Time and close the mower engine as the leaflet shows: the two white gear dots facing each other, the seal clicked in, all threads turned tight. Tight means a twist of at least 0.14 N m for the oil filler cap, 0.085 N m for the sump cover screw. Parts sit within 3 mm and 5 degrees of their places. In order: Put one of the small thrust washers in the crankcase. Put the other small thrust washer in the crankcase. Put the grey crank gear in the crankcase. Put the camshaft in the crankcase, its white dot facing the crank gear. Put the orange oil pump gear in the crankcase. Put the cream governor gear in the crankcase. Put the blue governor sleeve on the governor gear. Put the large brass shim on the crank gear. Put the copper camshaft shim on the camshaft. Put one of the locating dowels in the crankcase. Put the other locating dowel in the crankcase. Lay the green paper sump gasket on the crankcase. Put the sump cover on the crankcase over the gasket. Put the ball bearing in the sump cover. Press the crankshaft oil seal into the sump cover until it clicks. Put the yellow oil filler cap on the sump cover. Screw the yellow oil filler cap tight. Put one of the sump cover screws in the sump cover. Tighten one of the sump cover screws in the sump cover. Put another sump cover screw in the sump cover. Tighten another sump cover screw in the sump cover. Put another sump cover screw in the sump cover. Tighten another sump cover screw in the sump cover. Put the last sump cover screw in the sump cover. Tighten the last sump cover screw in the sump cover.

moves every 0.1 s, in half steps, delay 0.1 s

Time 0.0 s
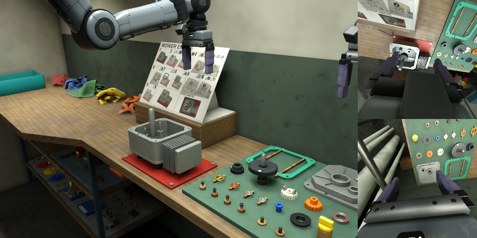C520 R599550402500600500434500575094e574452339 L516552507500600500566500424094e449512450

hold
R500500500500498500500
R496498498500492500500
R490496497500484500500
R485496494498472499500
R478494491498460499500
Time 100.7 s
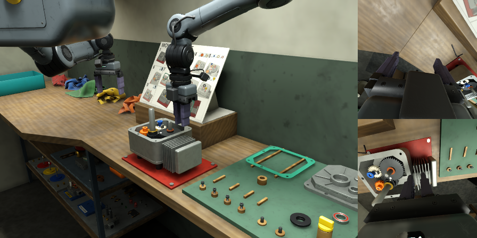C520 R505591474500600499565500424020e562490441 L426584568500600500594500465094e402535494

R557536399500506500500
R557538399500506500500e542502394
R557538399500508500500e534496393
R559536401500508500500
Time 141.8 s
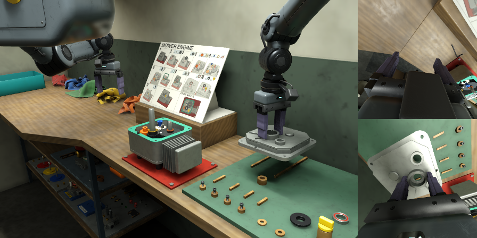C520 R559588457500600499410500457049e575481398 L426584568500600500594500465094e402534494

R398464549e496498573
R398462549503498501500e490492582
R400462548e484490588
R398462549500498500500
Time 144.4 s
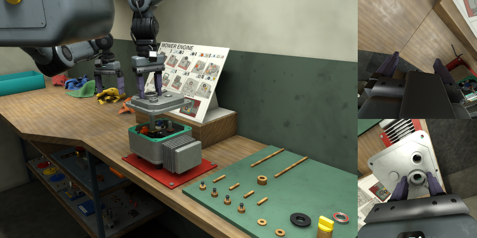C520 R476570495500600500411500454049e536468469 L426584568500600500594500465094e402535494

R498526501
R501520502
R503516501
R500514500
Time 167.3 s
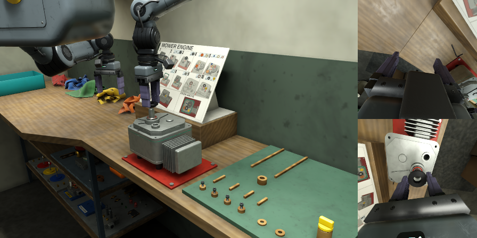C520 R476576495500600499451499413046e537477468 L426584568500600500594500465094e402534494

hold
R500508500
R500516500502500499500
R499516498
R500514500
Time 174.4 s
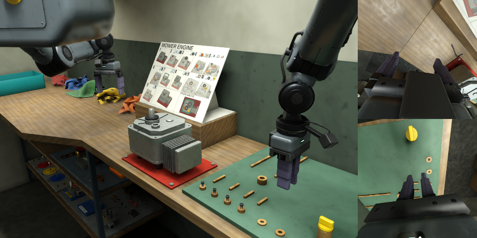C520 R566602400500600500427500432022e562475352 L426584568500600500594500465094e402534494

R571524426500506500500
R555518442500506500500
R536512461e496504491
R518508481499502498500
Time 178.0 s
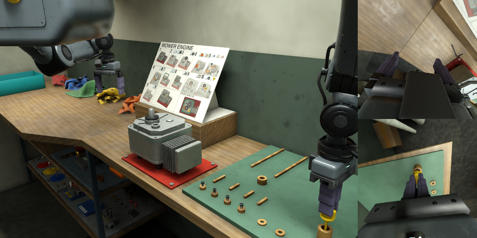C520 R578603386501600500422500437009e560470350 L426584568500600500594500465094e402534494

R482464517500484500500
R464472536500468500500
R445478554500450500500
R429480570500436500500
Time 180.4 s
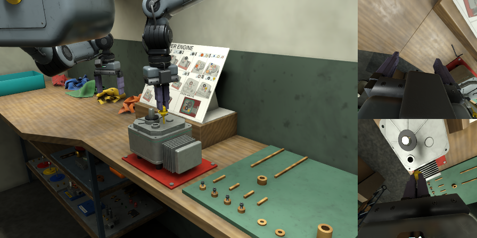C520 R483573479500600500587500549009e548476460 L426584568500600500594500465094e402534494

R472518526500476500500
R488516511
R498504504501498502500
R502500499
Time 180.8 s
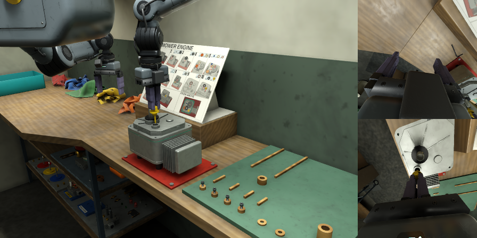C520 R480576483500600500581500559009e544477463 L426584568500600500594500465094e402534494

R502500499500500500500
hold
R500500500
hold
hold
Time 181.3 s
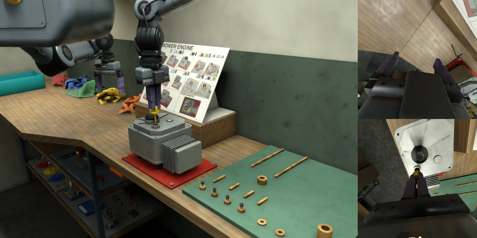C520 R480576483500600500581500559009e544477463 L426584568500600500594500465094e402534494

R500512500
R502526499
R501536497
R500536500
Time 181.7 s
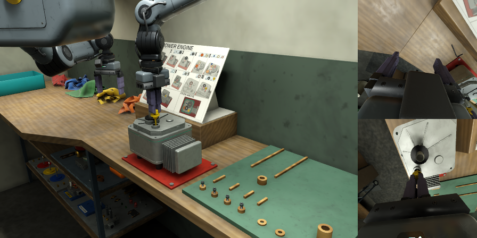C520 R480581483500600500581500559009e543481463 L426584568500600500594500465094e402534494

R498528501
R500518500
R500510500
hold
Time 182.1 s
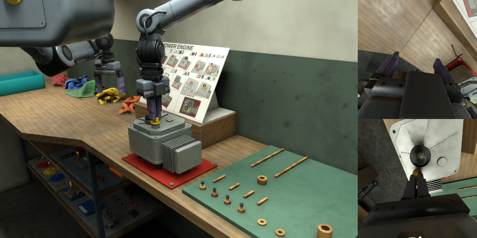C520 R480585483500600500581500559009e543483463 L426584568500600500594500465094e402534494

hold
R500502500497550499500
R500502500497600499500e502516496
R500502500497618499500
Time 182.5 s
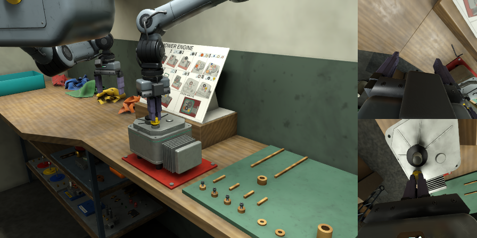C520 R480585483500600500597500526009e543485463 L426584568500600500594500465094e402534494

R500502500498618501500e499508498
R500502500498620501500e498498501
R501502502498620501500
R501502502498620501500e500500500
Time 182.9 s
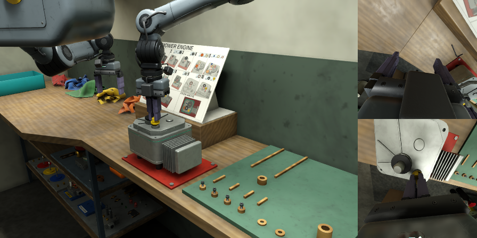C520 R479585483500600501581500441009e543487463 L426584568500600500594500465094e402534494

R501502502498620501500e497498502
R501502502498620501500
R501502502499620503500e502498499
R501502502499620503500
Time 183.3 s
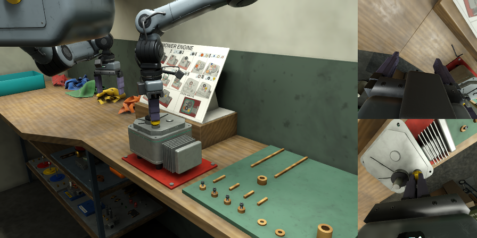C520 R479585483501600500504500400009e543486463 L426584568500600500594500465094e402534494

R502502499499618503500e504504495
R502502499501620502500e500494500
R502502499501612502500
R502502499501570502500
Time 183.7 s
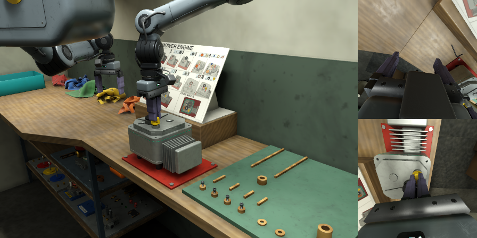C520 R479585483501600500426501433009e543487463 L426584568500600500594500465094e402534494

hold
hold
R502500499501500502500
R502500499501500502527
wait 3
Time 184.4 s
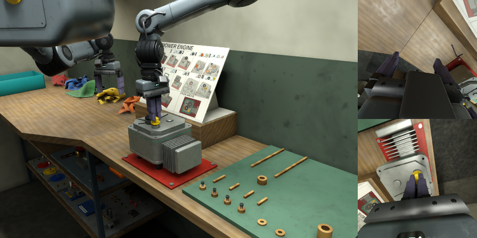C520 R479585483501600500419500441009e543488463 L426584568500600500594500465094e402534494

hold
hold
hold
hold
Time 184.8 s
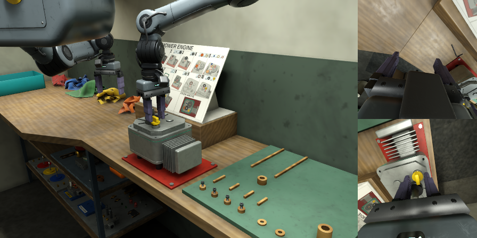C520 R480585483500600500419500441036e544488462 L426584568500600500594500465094e402534494

R500500500500492500500
R499500498500450500500e493486507
R497500499500406500500
R498500501500386500500
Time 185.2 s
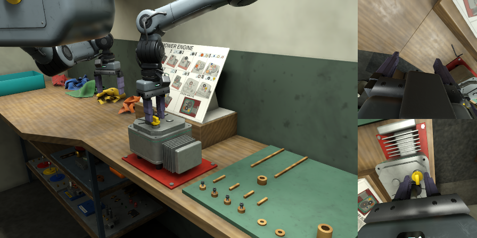C520 R480585483500600500437500422036e543485463 L426584568500600500594500465094e402534494

R499500498500382500500e494474509
R499500498500382500500
R502500499500382500500
R501500497500382500500e489472509
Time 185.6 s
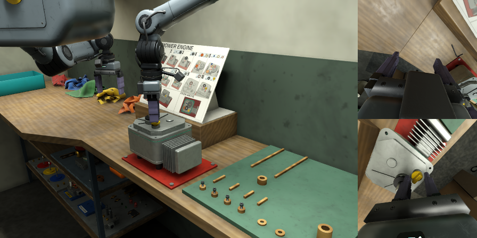C520 R479585483500600500521500402036e541480465 L426584568500600500594500465094e402534494

R499500498500382500500
R500498500500382500500
R502500499500382500500e488472511
R502500499500382500500 Le499502498
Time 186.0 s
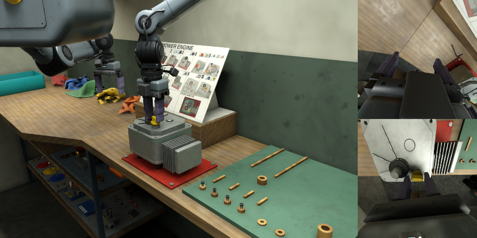C520 R479585483500600500590500455036e538474468 L426584568500600500594500465094e402534495

R501500502501382502500
R502500499500382500500e497488502
R503498501500390500464
R500500500500432500500
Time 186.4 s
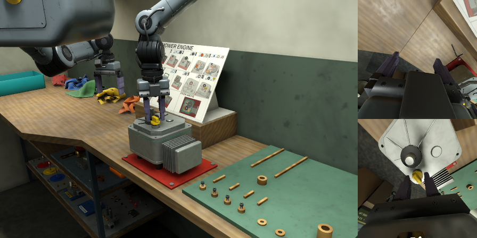C520 R480585483500600500591500541036e536470469 L426584568500600500594500465094e402534494

R500500500500476500500
hold
hold
hold
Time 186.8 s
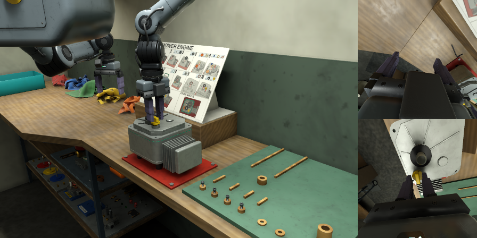C520 R480585483500600500581500559012e536469469 L426584568500600500594500465094e402534494

hold
hold
R500500500500508500500
R500500500500550500500
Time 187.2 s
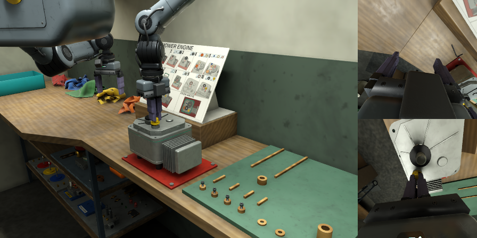C520 R480585483500600500582500557009e536470469 L426584568500600500594500465094e402534494

R498500501500594500500
R498500501500614500500
R498500501500618500500
R498500501500618500500
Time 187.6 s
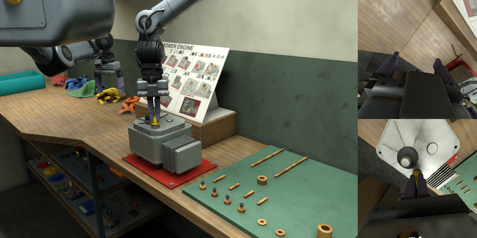C520 R480585483500600500598500481009e540476467 L426584568500600500594500465094e402534494

R498500501500618500500e509526492
R501500502500618500500
R501500502500618500500e509522492
R501500502500618500500
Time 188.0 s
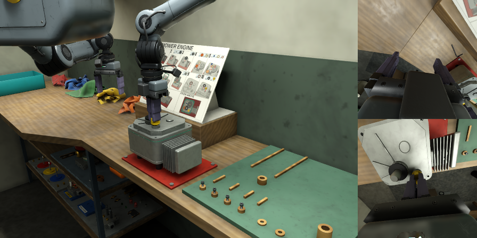C520 R479585483500600500547500412009e542482465 L426584568500600500594500465094e402534494

R501500502500618500500
R503500501500620500500e506522491
R503500501500618500500
R503500501500618500500e502502499
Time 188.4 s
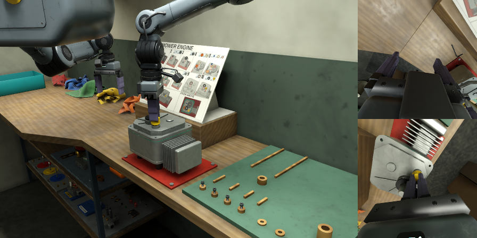C520 R479585483500600500460500408009e543487463 L426584568500600500594500465094e402534494

R502500499500610500500e499492503
R503500498500568500500
R501500497500524500500
hold
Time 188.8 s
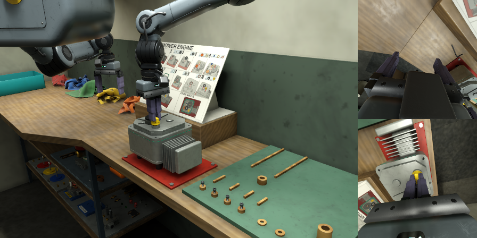C520 R479585484500600500419500441009e543487463 L426584568500600500594500465094e402534494

hold
R501500497500500500527
hold
R501500497500498500500
hold
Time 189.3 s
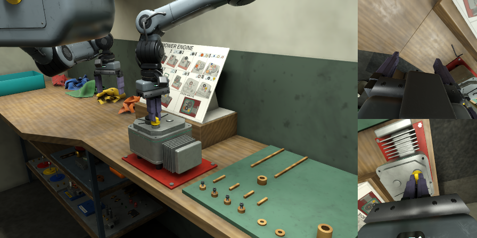C520 R479585484500600500419500442009e543487463 L426584568500600500594500465094e402534494

hold
hold
hold
R500500500
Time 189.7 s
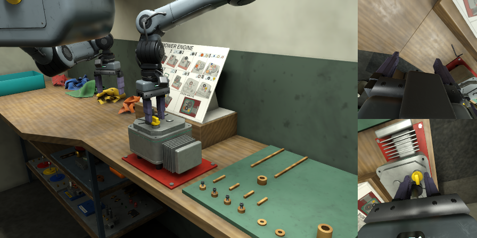C520 R479585483500600500419500441036e543487463 L426584568500600500594500465094e402534494

R500500500500492500500
R500500500500450500500
R499500498500406500500e497478507
R499500498500386500500
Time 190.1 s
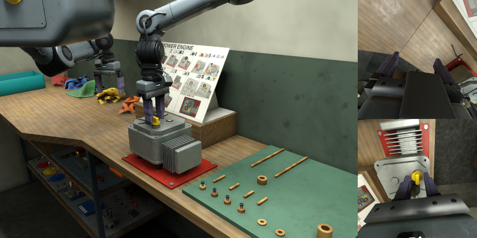C520 R479585483500600500446500416036e543484464 L426584568500600500594500465094e402534494

R499500498500382500500
R499500498500382500500e494472509
R499500498500382500500
R499498498500382500500
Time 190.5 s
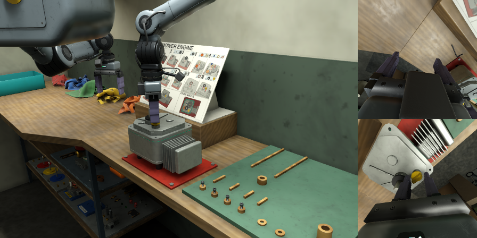C520 R479585483500600500532500405036e541479466 L426584568500600500594500465094e402534494

R501500497500382500500e489470509
R503500498500382500500
R502500499500382500500
R502500499500382500500
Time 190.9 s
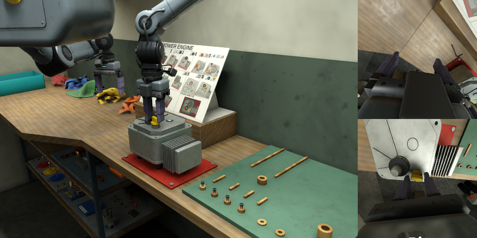C520 R480585482500600500594500466036e538473468 L426584568500600500594500465094e402534494

R503500501500382500500
R501498502500382500500e497490502
R500500500500390500464
R502500499500432500500
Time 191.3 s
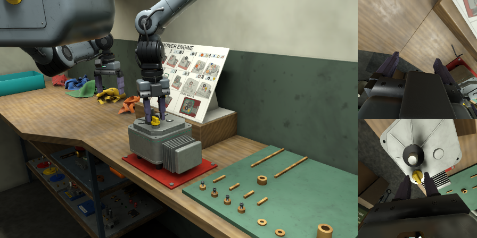C520 R480585482500600499587500550036e536470469 L426584568500600500594500465094e402535494

R500500500500476500500
R500500500
hold
hold
